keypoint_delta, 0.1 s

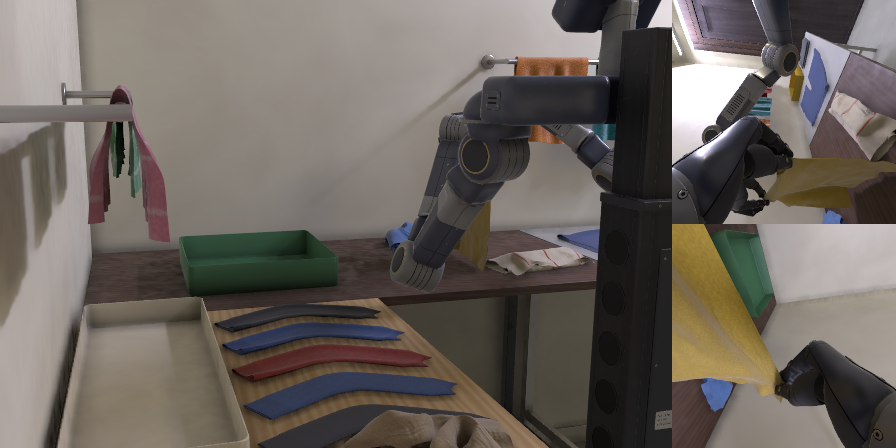R 302 189 2000, -27 73 62, -96 -14 -25, 0, tips 14 40 125, 20 50 126, 4 49 126, -13 47 122, -28 49 109. L 366 221 1761, -3 65 76, -93 26 -25, 0, tips 14 -45 125, 21 -56 127, 4 -47 126, -13 -47 121, -28 -49 109. Base. Camera 468, 0 19 98, 100 0 0

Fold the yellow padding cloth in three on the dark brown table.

R492510499499499500499499500t503521492i500489496m501493496r500500500l500500500 L492511497t502479492i499515494m501505497r500500500l500500500
